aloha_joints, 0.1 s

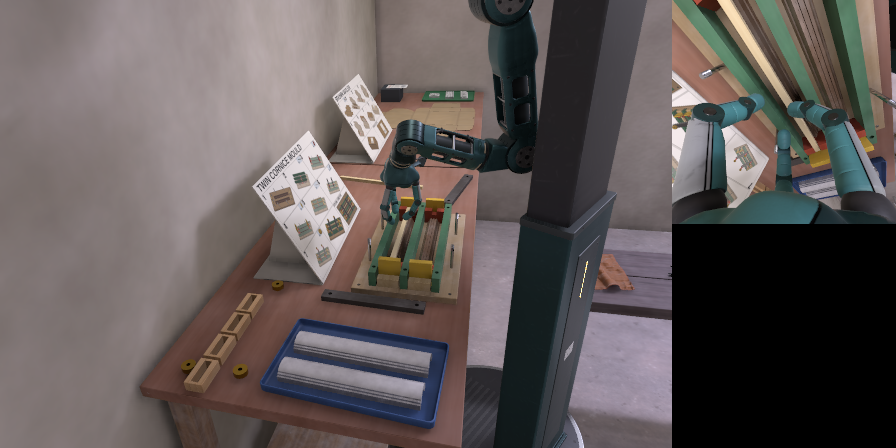R joints -49 -18 128 -40 -99 -111, 261 105 115, 0 0 -100, -87 50 0, 39, tips 0 -35 153, 12 7 152, -30 17 152. Torso joints 829. Base. Camera -451 978 701, 65 -59 -47, -70 -71 -8
[-0.859, -0.320, 2.241, -0.690, -1.722, -1.935, 0.26, 0.000, -0.035, 0.153, 0.012, 0.007, 0.152, -0.030, 0.017, 0.152, 0.829, 0.000, 0.000, 0.000]

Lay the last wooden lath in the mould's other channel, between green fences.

[-0.855, -0.316, 2.237, -0.689, -1.721, -1.939, 0.27, 0.000, -0.035, 0.153, 0.012, 0.007, 0.152, -0.030, 0.018, 0.152, 0.829, 0.001, 0.000, 0.002]
